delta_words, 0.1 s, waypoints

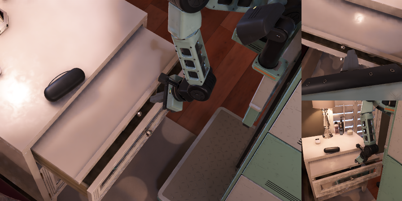R 92 1403 790, -60 78 20, 9 -18 98, 0. Camera 2216, 5 87 49, 100 -6 0

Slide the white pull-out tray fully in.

R right 2 down 9 away 2 cw 1 tipright 1
